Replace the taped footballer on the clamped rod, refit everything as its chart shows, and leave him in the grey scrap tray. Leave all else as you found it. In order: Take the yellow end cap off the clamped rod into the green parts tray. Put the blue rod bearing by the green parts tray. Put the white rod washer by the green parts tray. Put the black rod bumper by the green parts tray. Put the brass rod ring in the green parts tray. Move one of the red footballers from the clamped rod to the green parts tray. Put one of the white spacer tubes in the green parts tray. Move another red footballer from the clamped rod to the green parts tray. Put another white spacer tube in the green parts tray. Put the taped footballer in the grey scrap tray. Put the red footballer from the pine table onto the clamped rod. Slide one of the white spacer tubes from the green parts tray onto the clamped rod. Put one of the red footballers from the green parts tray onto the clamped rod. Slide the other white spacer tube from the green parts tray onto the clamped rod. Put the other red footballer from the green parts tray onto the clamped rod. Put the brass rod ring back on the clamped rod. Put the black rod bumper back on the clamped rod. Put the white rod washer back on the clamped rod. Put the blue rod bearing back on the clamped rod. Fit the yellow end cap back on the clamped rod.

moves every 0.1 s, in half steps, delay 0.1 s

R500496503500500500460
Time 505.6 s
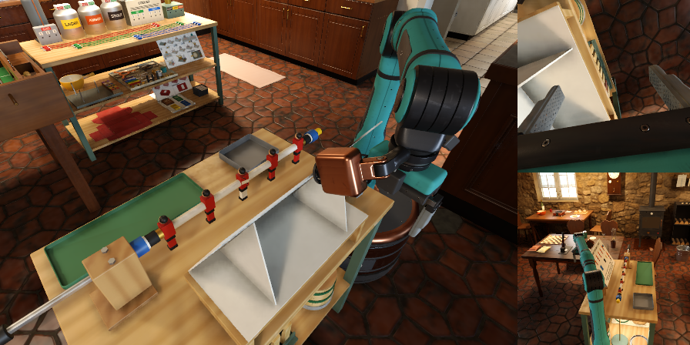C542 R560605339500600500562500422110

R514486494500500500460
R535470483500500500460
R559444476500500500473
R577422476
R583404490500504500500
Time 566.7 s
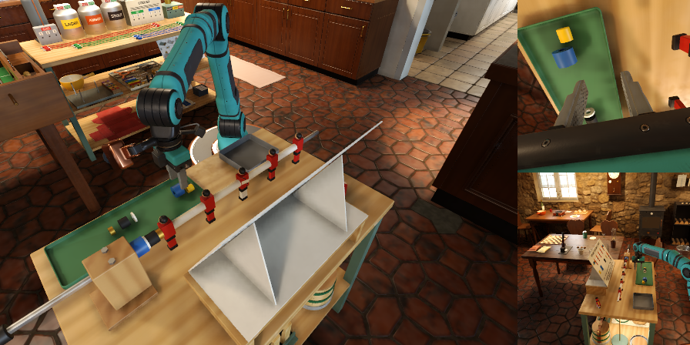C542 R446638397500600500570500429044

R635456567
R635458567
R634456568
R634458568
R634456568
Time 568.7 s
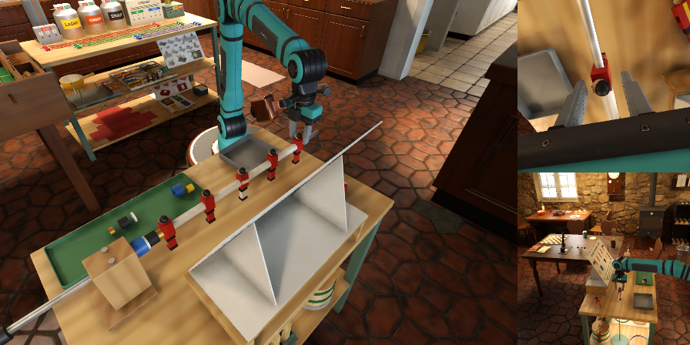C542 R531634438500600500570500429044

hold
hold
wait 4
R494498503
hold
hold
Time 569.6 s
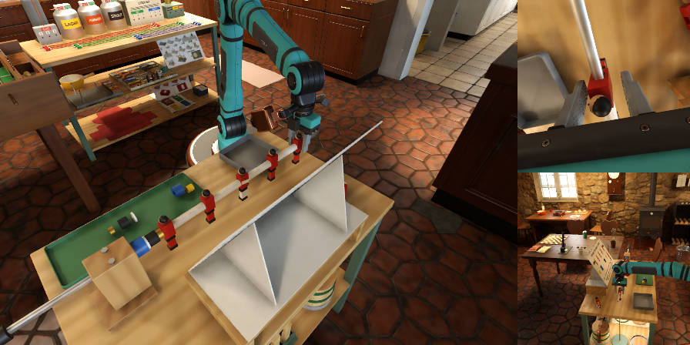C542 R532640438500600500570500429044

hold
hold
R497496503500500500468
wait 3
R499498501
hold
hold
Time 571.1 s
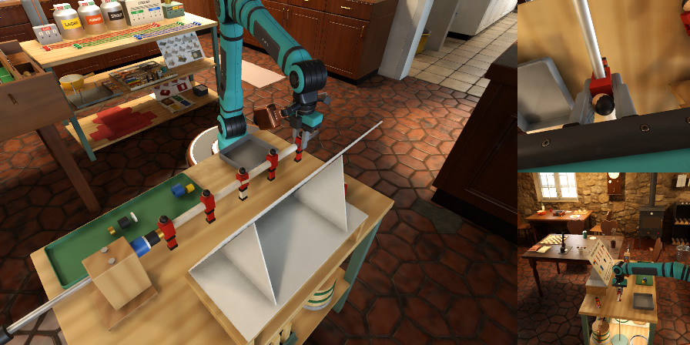C542 R535640441500600500570500429021

R605496607
R602496610
R590492606
R560486600
R510478586
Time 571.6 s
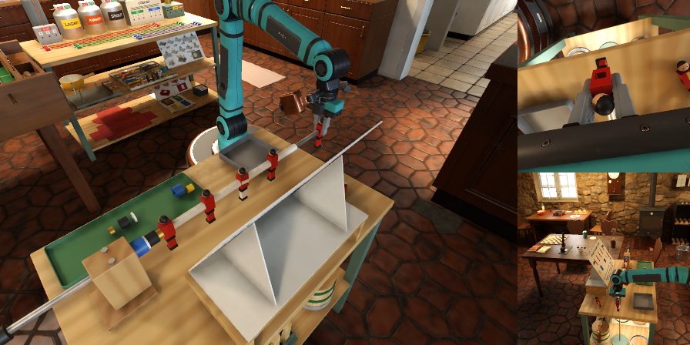C542 R555639462499600500570500429021

R457472561
R407472523
R379480485
R367490452
R365498431
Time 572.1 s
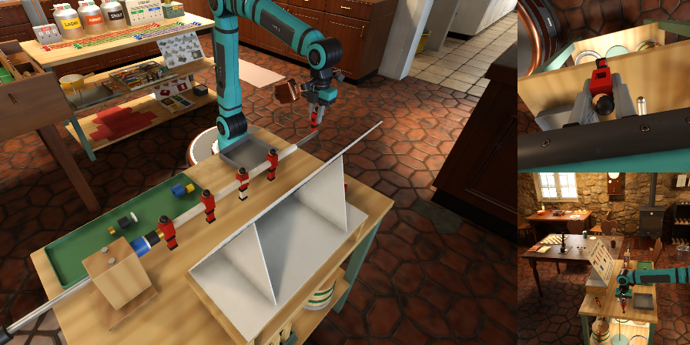C542 R547635472501600500570500429021

R365502422
R366502418
R366502418
R364502416
R364504416
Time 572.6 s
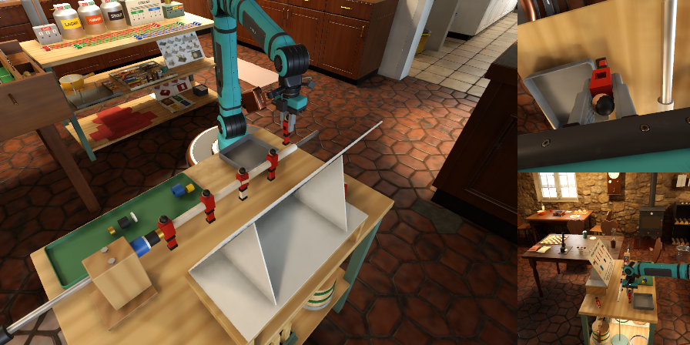C542 R521636457501600501570500429021

R364504416
R364502416
R364502416
R364504416
R366504415
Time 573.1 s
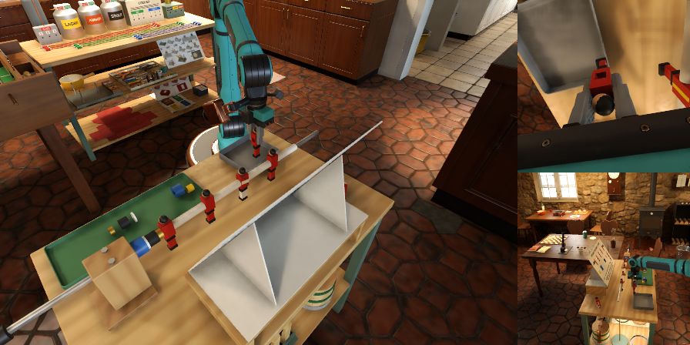C542 R495637441501600501570500429021

R366502415
R366504415
R364504416
R364504416
R366504418
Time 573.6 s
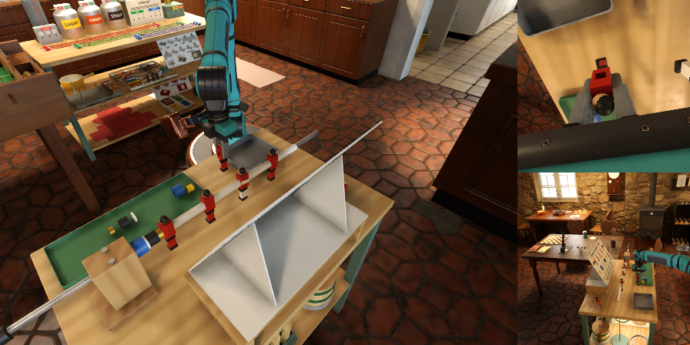C542 R469638424501600501570500429021

R367502416
R367504416
R366504415
R366504415
R366504415
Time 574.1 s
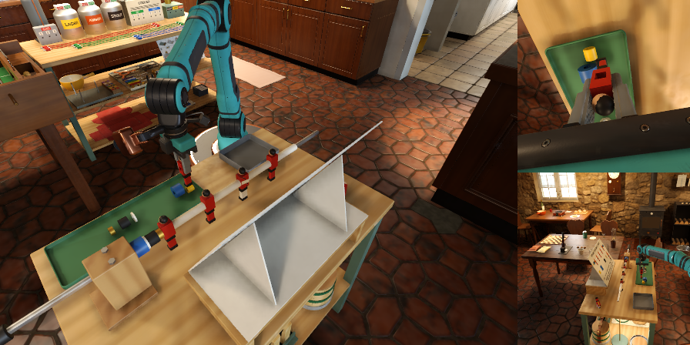C542 R442639407501600501570500429021

R367504416
R369504418
R369504418
R369504418
R369504418
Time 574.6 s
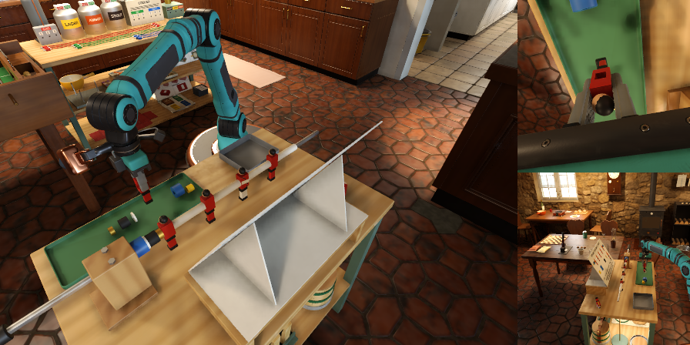C542 R416640391501600500570500429021

R372504420
R380508426
R395518437
R421536450
R445548465
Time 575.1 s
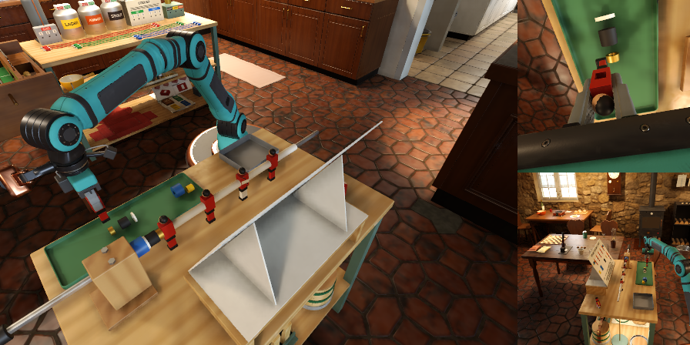C542 R391642375501600500570500429021

R471550481
R486542492
hold
hold
R501500501
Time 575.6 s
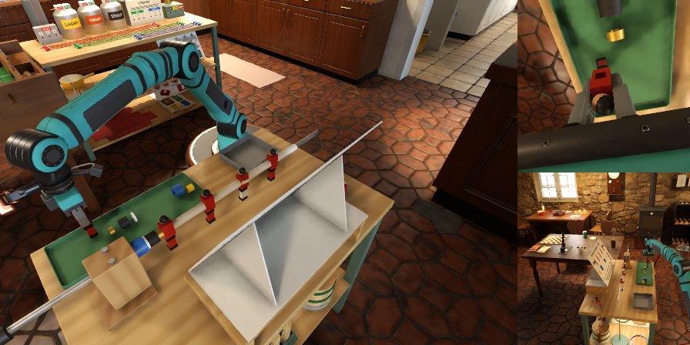C542 R383651370500600500570500429021

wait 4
R504498501
R506498503
hold
hold
hold
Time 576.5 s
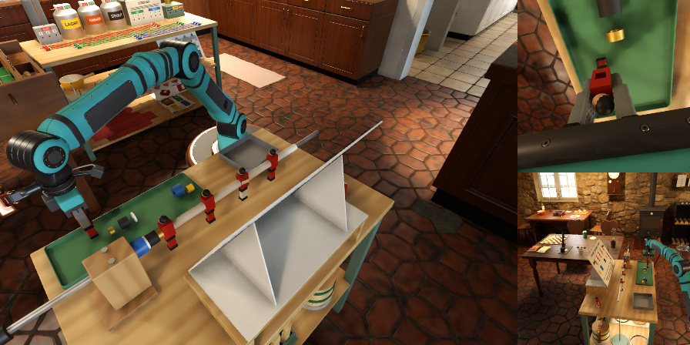C542 R383651370500600500570500429021

R501498501499500499522
hold
hold
hold
R503494503
R503472503
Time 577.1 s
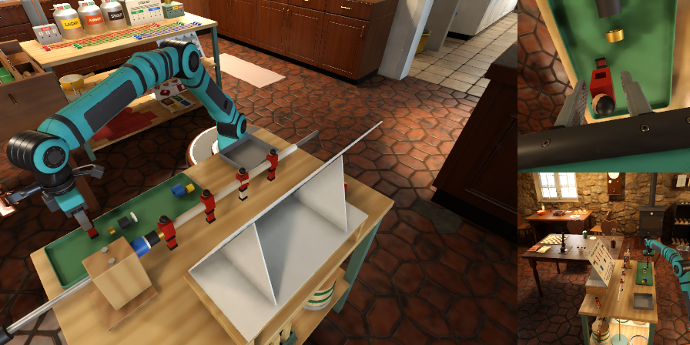C542 R383652370501600500570499429043

R503438503
R507400504
R513374507
R539378517
R569396529
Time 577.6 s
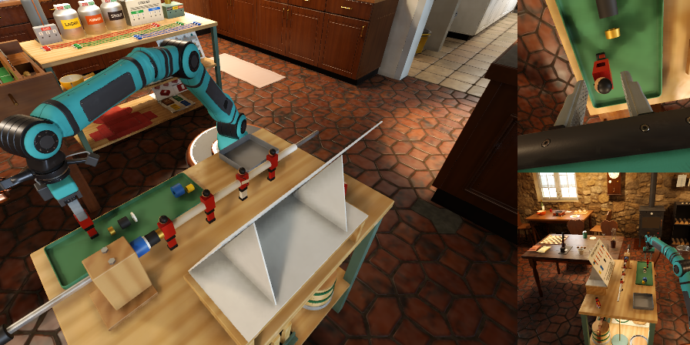C542 R384639371501600500570499429043

R602428544
R623456553
R635476558
R641486561
R642488562
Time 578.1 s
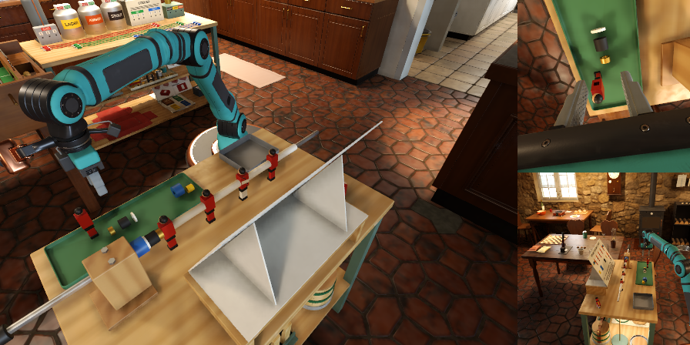C542 R403625378500600499570499429043

R642488562
R642488562
R642488562
R642488562
R642488562
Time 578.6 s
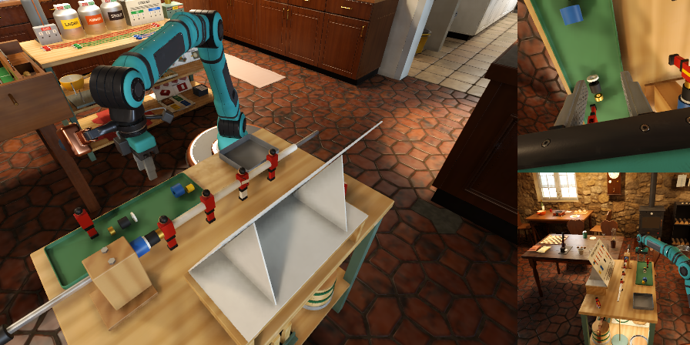C542 R430624390500600499570500429043

R642488562
R642488562
R642488562
R642488562
R641488561
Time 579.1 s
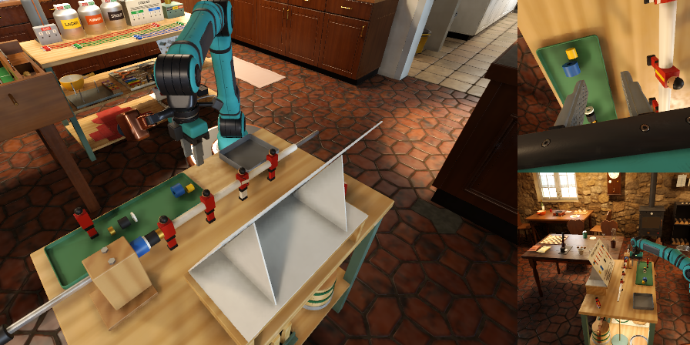C542 R459622402500600499570500429043

R641488561
R641488561
R639488562
R639488562
R639488562
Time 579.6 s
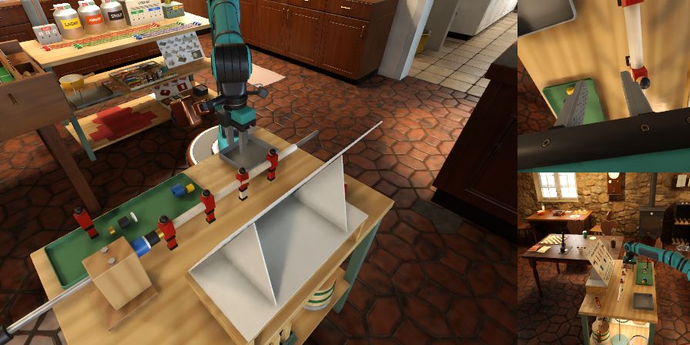C542 R487620413500600499570500429043

R638492561
R635496558
R615520550
R586548540
R550578525
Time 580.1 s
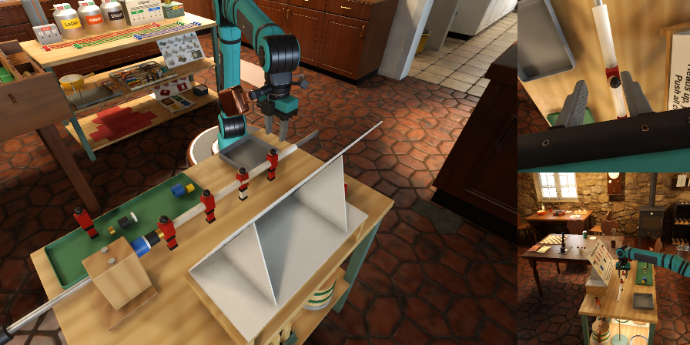C542 R514619424500600499570500429043

R524592512
R509588505
R500572503
R497546503
R497522503
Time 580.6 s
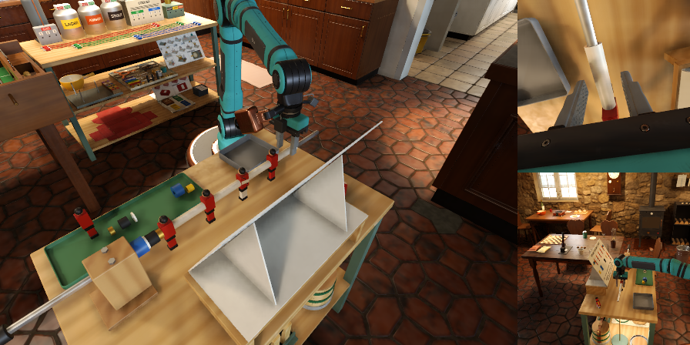C542 R521636427500600500570500429043

hold
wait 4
R496496502
hold
hold
R496498502
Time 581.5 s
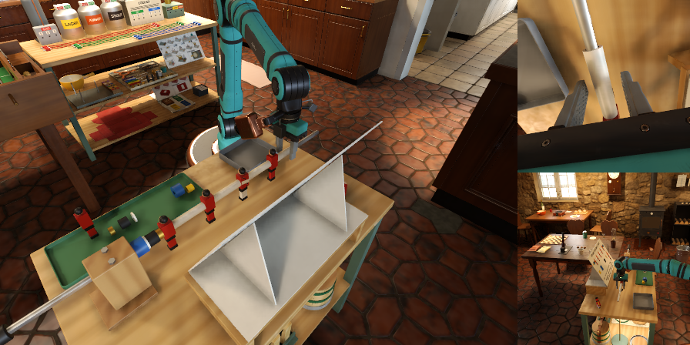C542 R521639427500600500570499429043

hold
hold
hold
R499496501500500500469
hold
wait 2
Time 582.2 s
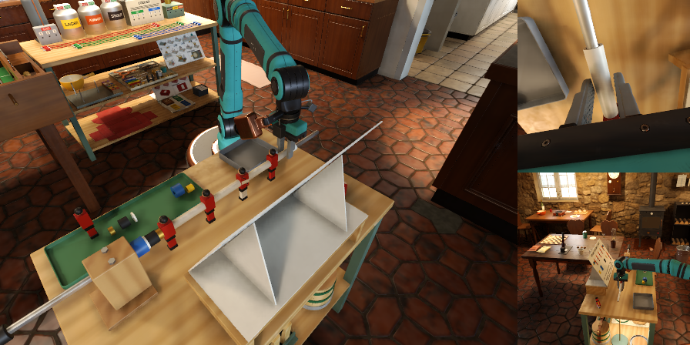C542 R520639427500600500570500429020

R506498508
R528496532
R556496558500500500490
R582496585
R598498600
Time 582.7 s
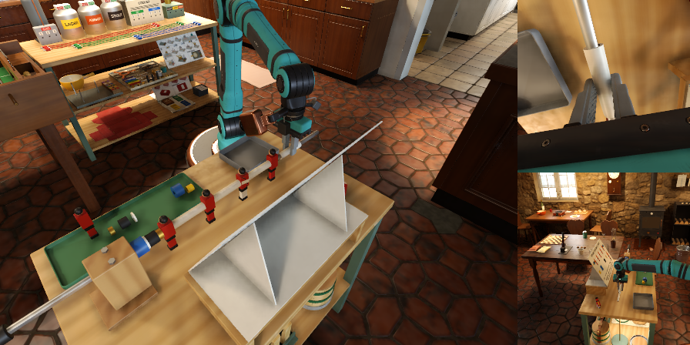C542 R525639432500600500570500429020

R605498607
R608496610
R610498611
R610496611
R610496611
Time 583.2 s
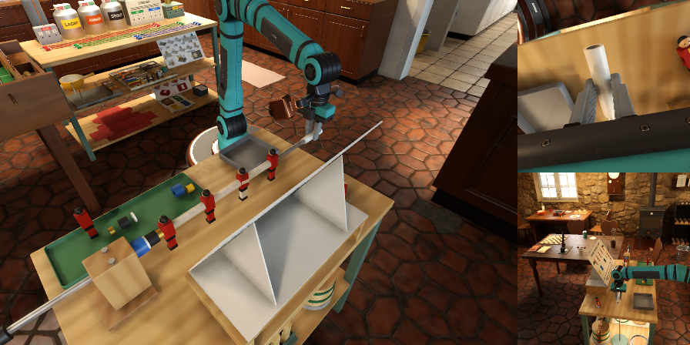C542 R547639453499600499570500429020

R600496610
R570498604
R526498595
R466498583
R414500562
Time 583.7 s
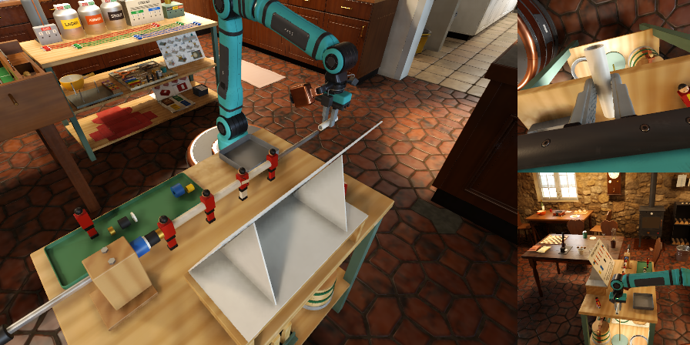C542 R562639473500600499570500429020

R378502528
R361506490
R360508456
R361510435
R363510426
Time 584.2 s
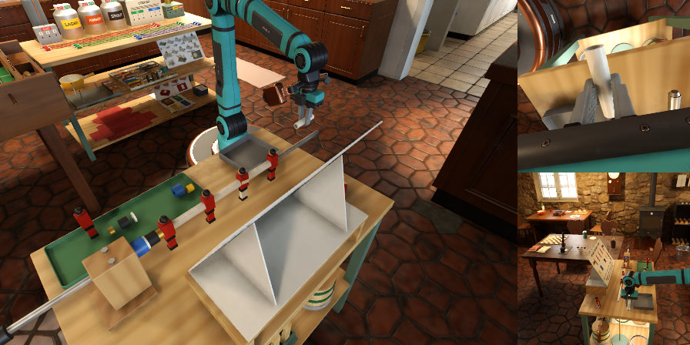C542 R538640475501600500570499429020

R362510422
R363510421
R363510421
R363510421
R363510421
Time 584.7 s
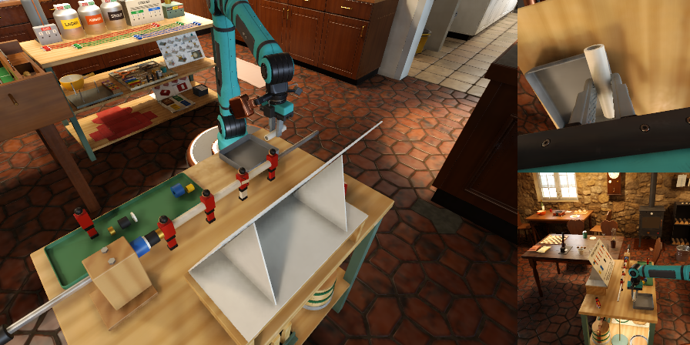C542 R512643460501600500570499429020

R363510421
R365510419
R365510419
R363510421
R362510419
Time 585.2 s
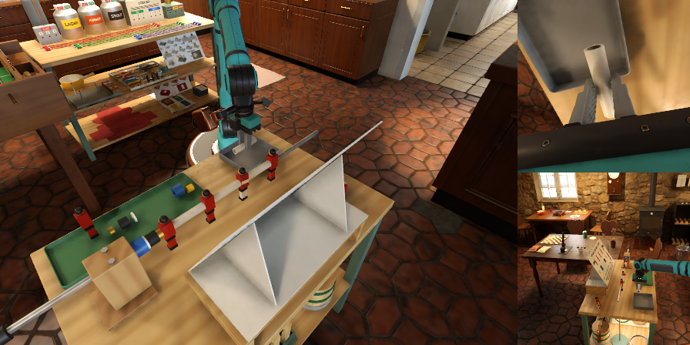C542 R485645444501600500570499429020

R362508419
R365510419
R365510419
R363512421
R363512421
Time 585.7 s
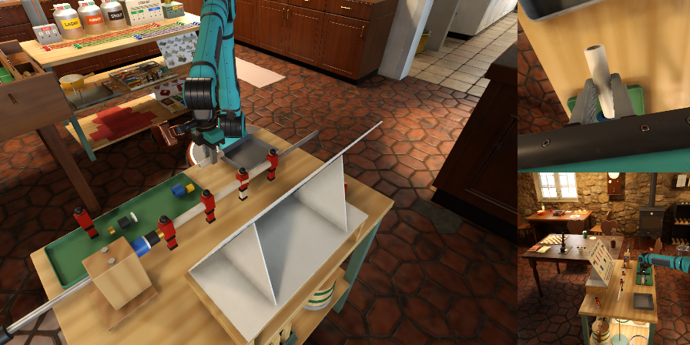C542 R458647428501600500570499429020

R363510421
R365510419
R365510419
R367516422
R382532430
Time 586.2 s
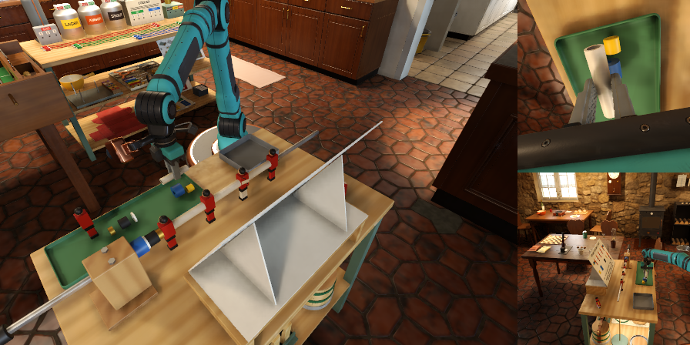C542 R432650413501600500570499429020

R403550442
R437566462
R463572479
R486564492
R496550499
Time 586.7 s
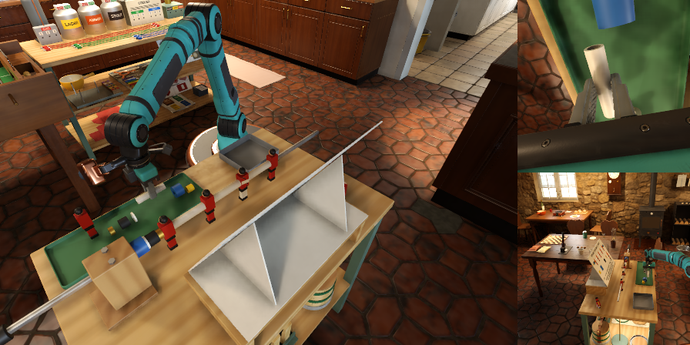C542 R416661403501600500570500429020

R500530500
hold
hold
hold
hold
R501498501500500500524
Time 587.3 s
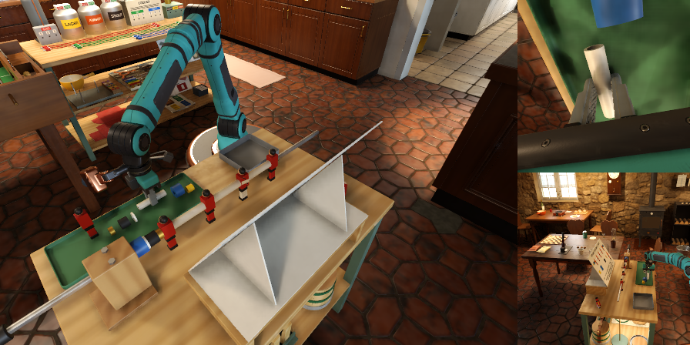C542 R416666403500600500570500429020

hold
hold
hold
hold
R501472501
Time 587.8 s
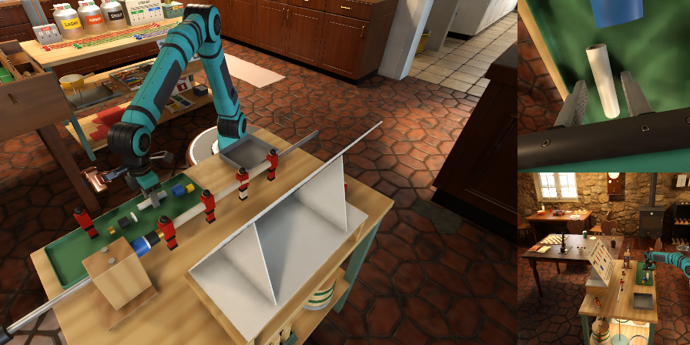C542 R416666403500600500570500429044

R503438503
R517402505
R538380509
R573384513
R604400518
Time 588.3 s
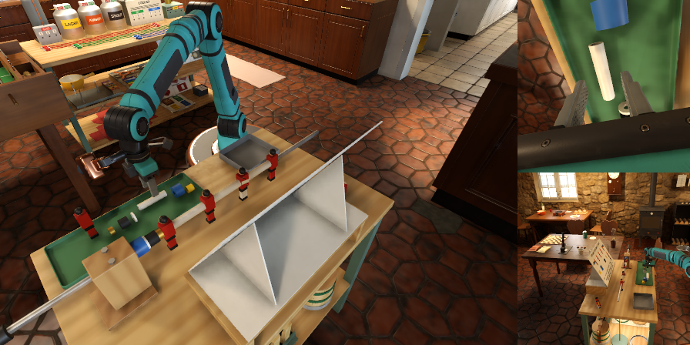C542 R419652404500600500570500429044

R627420520
R638432523
R644440522
R645442524
R645444524
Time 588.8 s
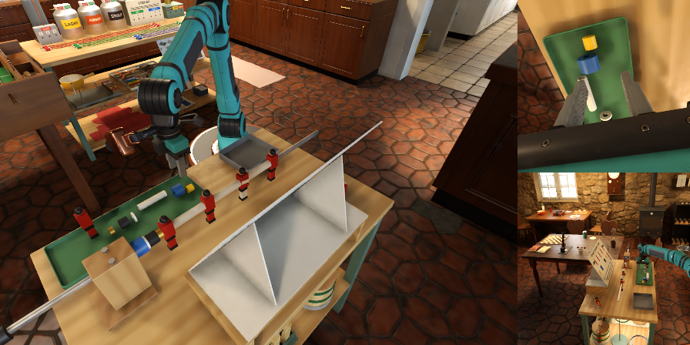C542 R444637407500600500570500429044

R645444524
R644444525
R645444524
R645444524
R645442524
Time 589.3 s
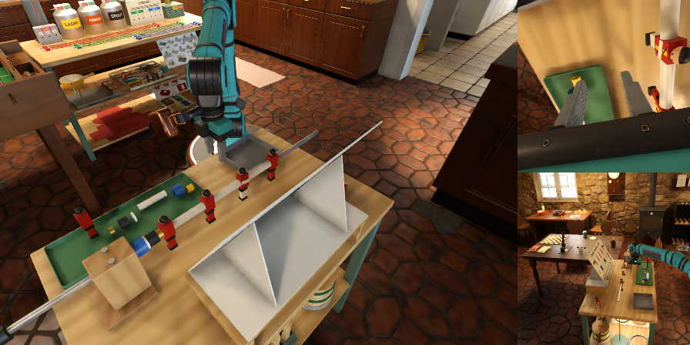C542 R472626411499600500570500429044

R645444524
R642444524
R632458523
R615480521
R584524516
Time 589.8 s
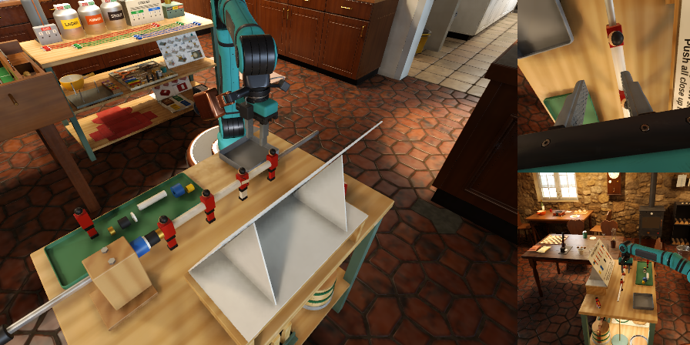C542 R500616416499600499570500429044

R551570510
R524600504
R509610503
R501596501
R499576504
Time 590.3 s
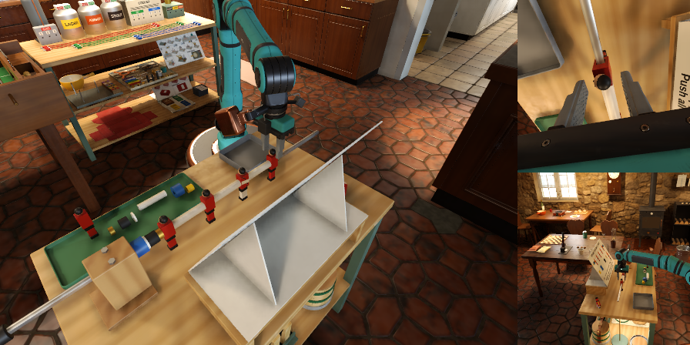C542 R510631417500600500570500429044

R497550503
hold
hold
hold
hold
